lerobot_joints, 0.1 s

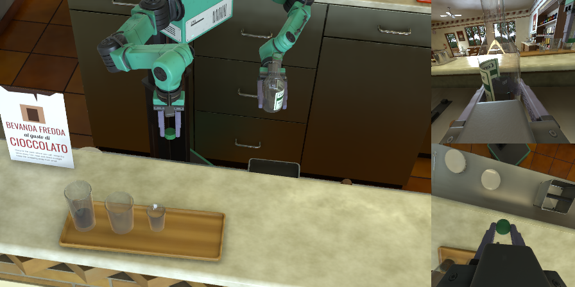R joints 96 74 -70 84 88 -116 -124, 434 -478 114, 0 -1 -100, 73 68 -1, 31. L joints 61 34 -72 106 -164 24 -129, 523 -128 50, 65 -75 -14, -75 -66 0, 63. Torso joints 932. Camera 1348 -1289 1328, -47 51 -72, 73 69 2
{"right_j1.pos": 95.7, "right_j2.pos": 74.2, "right_j3.pos": -70.1, "right_j4.pos": 83.8, "right_j5.pos": 87.8, "right_j6.pos": -115.5, "right_j7.pos": -123.7, "right_grip.pos": 39, "left_j1.pos": 61.0, "left_j2.pos": 33.7, "left_j3.pos": -72.1, "left_j4.pos": 106.3, "left_j5.pos": -163.7, "left_j6.pos": 23.9, "left_j7.pos": -129.1, "left_grip.pos": 79, "t1.pos": 931.7}

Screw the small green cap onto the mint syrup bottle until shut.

{"right_j1.pos": 117.5, "right_j2.pos": 70.7, "right_j3.pos": -90.9, "right_j4.pos": 85.9, "right_j5.pos": 97.5, "right_j6.pos": -115.2, "right_j7.pos": -124.5, "right_grip.pos": 27, "left_j1.pos": 61.3, "left_j2.pos": 33.9, "left_j3.pos": -72.1, "left_j4.pos": 106.7, "left_j5.pos": -163.3, "left_j6.pos": 24.1, "left_j7.pos": -129.2, "left_grip.pos": 66, "t1.pos": 930.6}
